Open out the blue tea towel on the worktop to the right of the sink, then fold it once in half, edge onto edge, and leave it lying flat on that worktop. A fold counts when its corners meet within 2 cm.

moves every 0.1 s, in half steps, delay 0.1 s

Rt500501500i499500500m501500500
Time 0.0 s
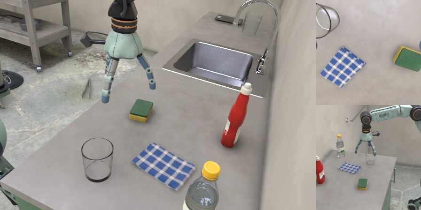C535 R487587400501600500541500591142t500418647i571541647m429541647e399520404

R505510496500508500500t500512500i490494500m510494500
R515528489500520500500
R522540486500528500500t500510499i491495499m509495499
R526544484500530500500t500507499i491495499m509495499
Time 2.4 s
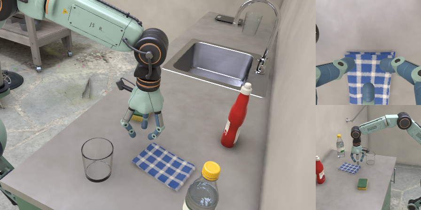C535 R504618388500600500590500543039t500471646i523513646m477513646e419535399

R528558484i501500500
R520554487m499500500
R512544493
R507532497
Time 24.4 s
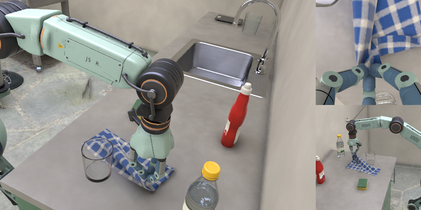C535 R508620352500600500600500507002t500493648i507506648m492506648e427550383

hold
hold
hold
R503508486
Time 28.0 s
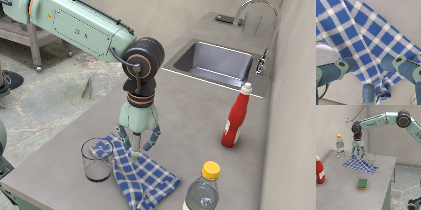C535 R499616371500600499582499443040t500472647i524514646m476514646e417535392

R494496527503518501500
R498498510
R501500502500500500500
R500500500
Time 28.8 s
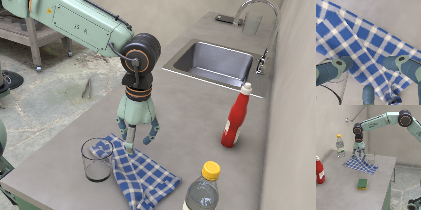C535 R498618375500600500576500434053t500465647i530517647m471517647e415533394

R500570485
R499562487
R499546494
R499534498
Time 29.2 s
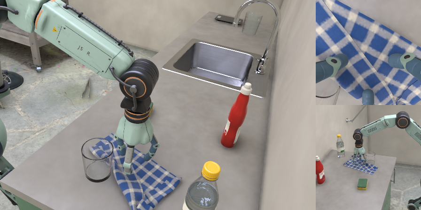C535 R498631372500600500576500434062t500461647i533519646m466519647e419536392

R500526500
R500516500
R500506500
hold
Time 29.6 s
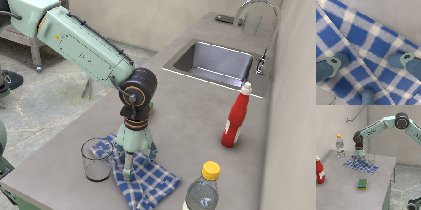C535 R498635372500600500576500434062t500461647i534519646m466519646e420538392

hold
R497504519500492500500
R495504539500486500500m500501501
R494504551500482500500
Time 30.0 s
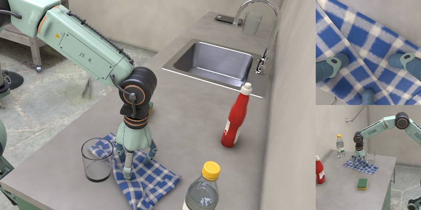C535 R497636375500600500578500437062t500461647i533519646m466519646e420538392

R492504553500480500500
R488504558503480501500
R482504560503482501500
R479504561502484499500
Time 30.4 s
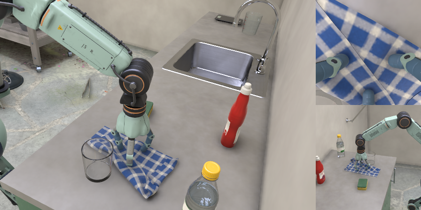C535 R496635387500600500586500449062t500461647i533519646m466520647e418535397

R474504561502486499500m501499500
R471504560501486502500
R471504558501488502500
R471504558503490501500m501499500
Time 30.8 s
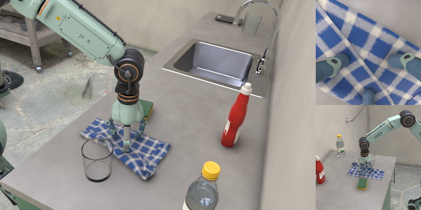C535 R490635400500600499591499459062t500461647i533519646m466520647e415531402

R473504553503492501500
R487504545
R502504534
R506504519t500499500
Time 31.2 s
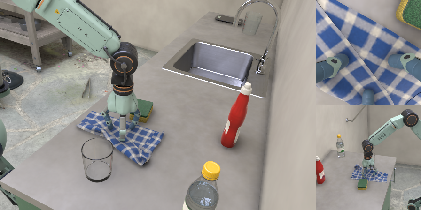C535 R486635410500600500593500463062t500461647i533519646m466519646e412528406

Ri501500501
Rm502500501
hold
R498500501t500506500i495497500m506498500
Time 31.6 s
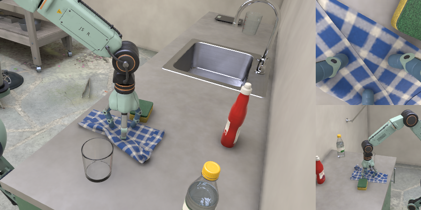C535 R487635412500600500593500463062t500461647i533519647m466519647e412528407

R499474503t500512500i489494500m511494500
R493448505500494500500t500512500i489494500m511494500
R466448523495472504500t500512500i489494500m511494500
R437466545492450512500t500502499i497498499m503498499
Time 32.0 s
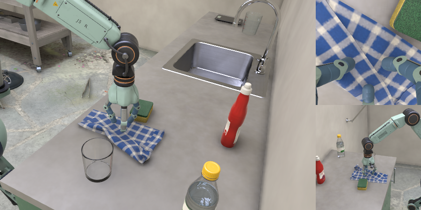C535 R485628413500600499594500467039t500472647i524514647m476514647e409526407

R422484556492438517500t500506498i493496497m507496497
R420498556492434517500t500501499i498499499m502499499
R430502550496440515500t500505499i495497498m505497498
R444502542497454514500t500505499i493496498m507496498
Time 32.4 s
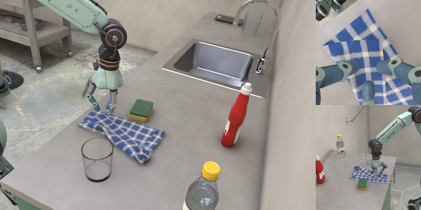C535 R469626425491599491599510513027t500478645i518511645m482511645e401521411

R468502522498476510500i494496498m506496498
R490502507500492504500t500501502i501500502m499500502
R500500500t500499501i502501501m498501501
Rt500499502i504502503m497502503
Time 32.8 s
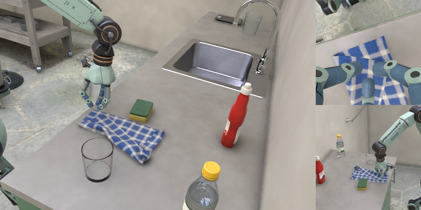C535 R463626429488598488594515529018t500481646i514508645m486508645e399519413

R500502500
R500516500m499501501
R500532500
R502536499
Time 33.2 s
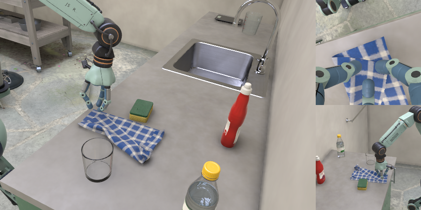C535 R463628429487598488594516529023t500481647i517510647m484510647e400520414

R500532500
R500528500
R500520500
R500510500
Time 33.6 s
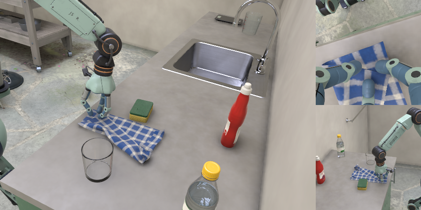C535 R463635429487598488594516529022t500481647i517509647m484510646e403522414

hold
R499504498i501502501
hold
R499504498500506500500t500494500i507505501m495503500
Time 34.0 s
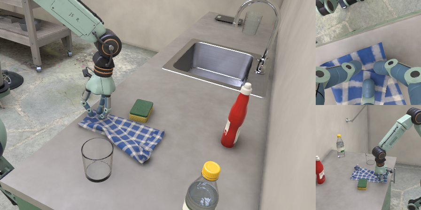C535 R463635429488599488595515529021t500481647i515508646m484510646e404522414

R491502493503536501500t500491499i511508501m492504500
R484502487505562502500i513509501m492504500
R487502490503546501500t500496500i512508502m493504501
R495502498500518500500i510507502
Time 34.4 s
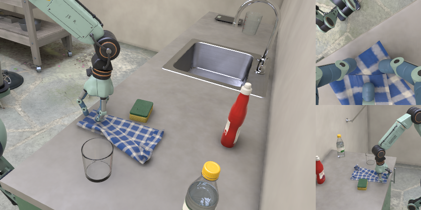C535 R461635427485599495599515501037t500473646i523513645m477513646e403522413

Rm496502500
Ri507505503
Rm498501500
R498504501501502502500t500494500i512507503m495503500
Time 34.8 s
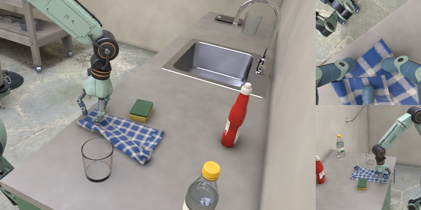C535 R460635427485599495599515497043t500472647i525515645m473515646e402521412

R491504495501516502500t500490500i517510502m494504500
R483504490503530501500i518510502m495503500
R486504493503524501500i517510502
R495506498500510500500t500499500
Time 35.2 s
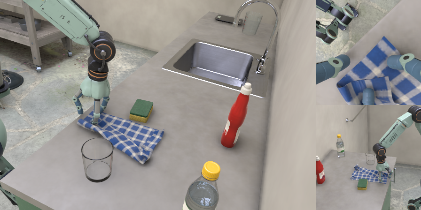C535 R458635426485599500598515484060t500463647i534520646m468519646e401520411

hold
Ri508505502
R498506501499502503500t500494500i512508501m495503500
R490506498499510503500t500489500i517511500m490505500
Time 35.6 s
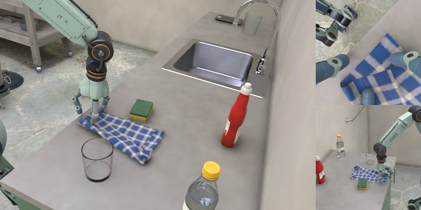C535 R458635426485599501597515482063t500462647i537521646m468519646e400520410

R482506493499518503500i517511500
R486506493499514503500i515510500
R495506498i511507500
Ri507505500
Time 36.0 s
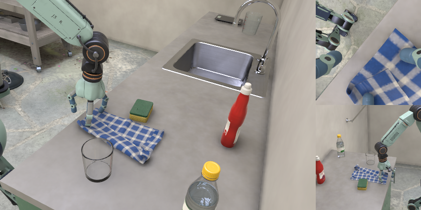C535 R455634425485599503595515473086t500452647i549528646m459524646e398519409

Ri503503501
R498506501t500494500i507506500m494504500
R491506495499506503500t500489500i511508500m490506500
R483506492499512503500
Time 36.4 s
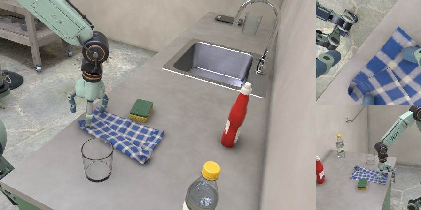C535 R455634425485599503595515472092t500448647i552529646m455526647e398518409

R486504493m495503500
Ri503504500
Ri499502500
Ri497501501
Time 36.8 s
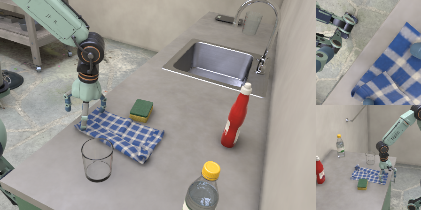C535 R453634423485599504594515468109t500441647i560534646m449529647e395517408

R498506501498502501500t500494500i502503500m494503500
R489504496498506501500t500489500i506506500m490506500
R483504490499508503500m490506500
R486504493499506503500m491505500
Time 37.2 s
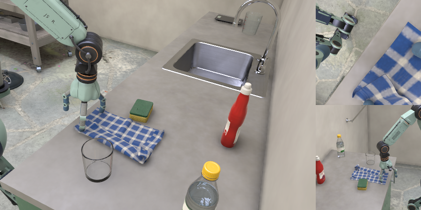C535 R452634423486599505593514466120t500433647i563537646m445533647e394517408

Ri501502500m492503499
Ri500500501m492502499
Ri500499500m492501498
Ri499498501
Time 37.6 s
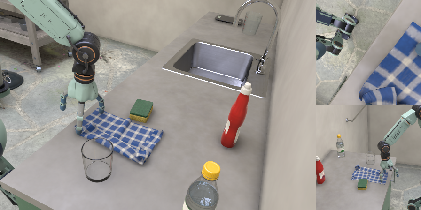C535 R450634422487599505592514464130t500430647i565539646m437536647e393516408

Rt500499500i500498500m496501499
R492502497499502503500t500490500i508503500m493504500
R483502492499506503500t500489500i509503500m495504501
R484502494i507503500
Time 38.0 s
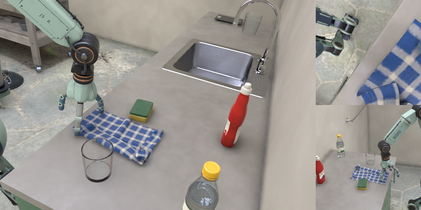C535 R449634422486599505592515462142t500423647i570541646m430539646e393516407

R492502497499502503500
Ri500499501
Ri498498501
Ri497498502
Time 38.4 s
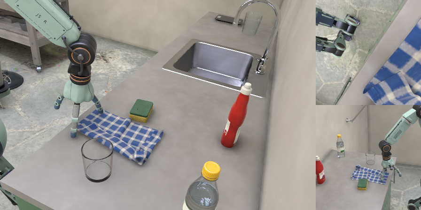C535 R448634421486599506591515461142t500418647i576543645m429541647e391515407

Rt500501500i495497502m501499500
R500486500t500512500i485492502m511494500
R500464500
R515450500498508501500t500510499i491495499m509495499
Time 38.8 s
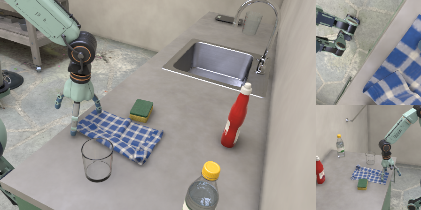C535 R448632421486599505591515461133t500425647i566538648m436537647e391515407

R536444498496520502500t500506500i492496499m509495500
R547454497497524503500t500505500i491495499m510494500
R545474498497522503500t500505500i490495500m511494500
R530490498496516502500t500506500i490494500m510494500
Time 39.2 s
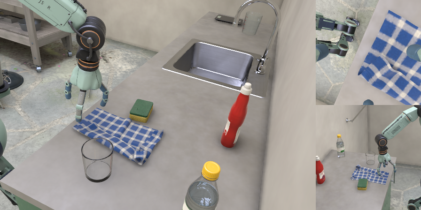C535 R455621421485599506584516448110t500435647i554531647m448530647e390515407

R513496499t500507500i490494500m510494500
Rt500508500i490494500m510494500
Rt500508500i490494500m510494500
Rt500509500i490494500m510494500
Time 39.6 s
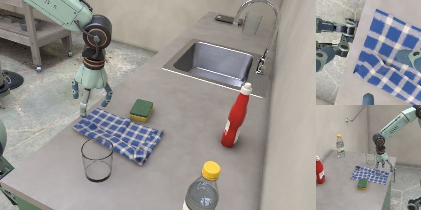C535 R458621420485599505581515444086t500443647i543525647m460523647e392516407

Rt500509500i490494500m511494500
Rt500509500i489494500m511494500
Rt500511500i489494500m511494500
Rt500512500i489494500m511494500
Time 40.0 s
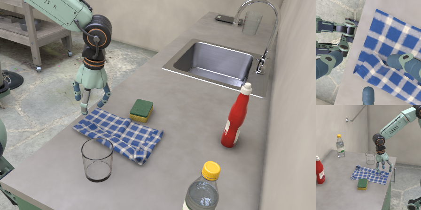C535 R458621420485599505581515444059t500455647i530518647m472516647e392516407

Rt500512500i489494500m510494500
Rt500513500i494496500m505497500
Rt500513500i495497500m504498500
Rt500512500i497498500
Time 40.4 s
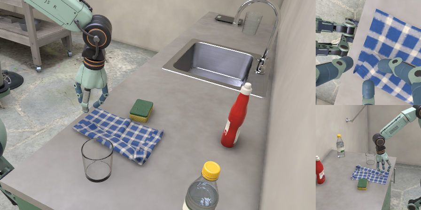C535 R458621420485599505581515444033t500470647i520511647m482511647e392516407

Rt500503499i494496498m505497498
R500508500t500504500i498499500m500499500
R500528500m499500500
R500546500t500503500
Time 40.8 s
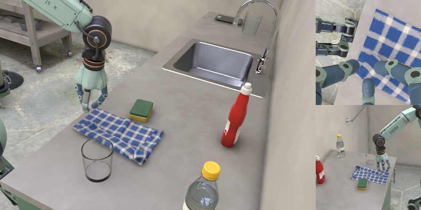C535 R458622420485599505581515444022t500478647i516509646m484509646e392516407

R500556500
R500552500
R500540500
R500526500
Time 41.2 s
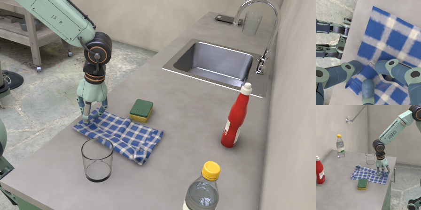C535 R458634420485599505581516444023t500480647i516509647m483509647e398519408

hold
hold
Ri502502501
Rm500501500
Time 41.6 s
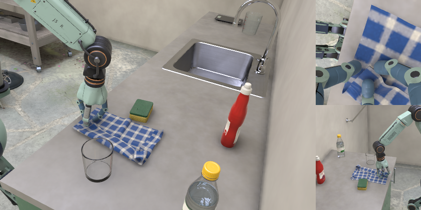C535 R458635420485599505581515444021t500480647i515508646m483509646e399519408

R497504499t500492500i510507501m492506500
R489504494502500499500t500490500i514509501m489508500
R483502492504498498500i515510501m488508500
R489502494i514509502m489506501
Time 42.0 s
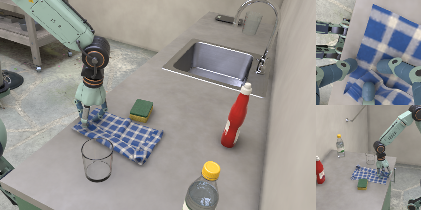C535 R457635420486599506582515444036t500473647i521512645m478514645e399519407

Ri511507502m492504501
hold
hold
hold
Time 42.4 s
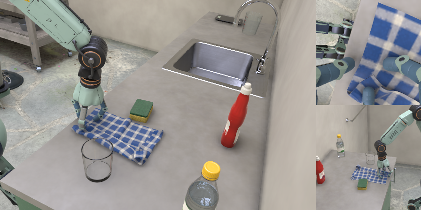C535 R456635419486599507582515445046t500471647i527516645m471517646e397518407

R492504497t500493500i514508502m492504501
R483502492502500499500t500489500i518511502m488507501
R486504493t500491500i518510501m488506501
R495504498501500502500i515509501m491505501
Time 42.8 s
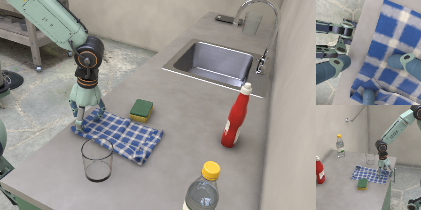C535 R454635418487599507582515445063t500463647i534520646m465521646e395517406

Ri512507501
Rm496502501
Ri508504502m497501501
hold
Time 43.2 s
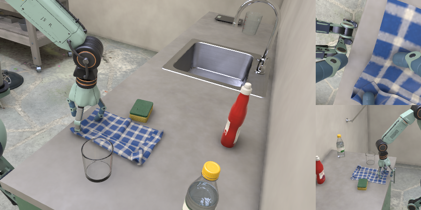C535 R453635418487599507582515445070t500460647i539523646m461523647e395517406

R496506500t500489500i517509500m488506499
R487506495i518509500m487507499
R484506494501500502500i518509500
hold
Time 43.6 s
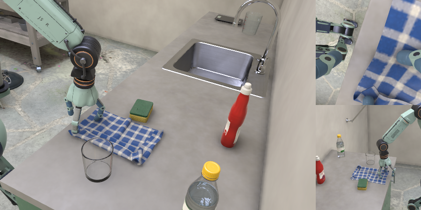C535 R452634417487599508582515445089t500451647i545526646m452527646e394517406

hold
Ri508504500m500499500
Ri506503500m501499500
R495506498t500490500i515508499m492504500
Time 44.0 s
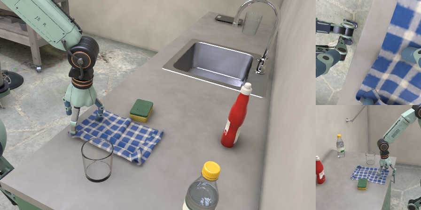C535 R451634417488599508582515445094t500449647i550528646m450529646e393516406

R486506493i516509499m491505500
R486506493
Rm495503500
Ri506504499
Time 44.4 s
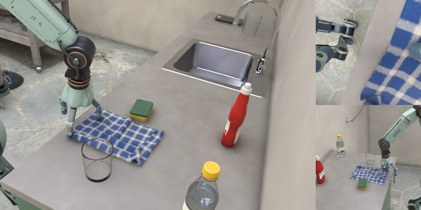C535 R449634416488599508582514445114t500440647i560534646m443533646e391515405

Ri502502499m499500500
Ri500501500m501500500
Ri498500500m501499500
R497504499t500489500i507505500m492505500
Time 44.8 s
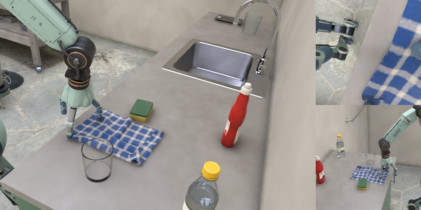C535 R449635416488599508582515445115t500440647i561534645m443533646e391515405

R489504494501500502500
R483504492i506505500m491505500
R489504494m492503499
R495504498i500501500
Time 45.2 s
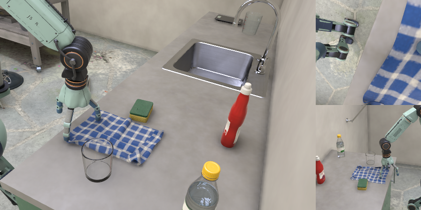C535 R447634415488599508582514445132t500429647i567539646m437537647e389515405

Ri499500500m496501499
Ri498499500m497500499
R496504500t500491500i507503500m488505498
R489504494t500490500i508504500m487506498
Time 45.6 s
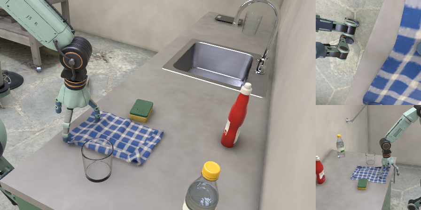C535 R447634414488599508582514445133t500428647i566540646m436538646e389515405

R483502492i508503500m488506498
R489502496i503501500m501500501
Ri500499501m506497502
Ri497498501
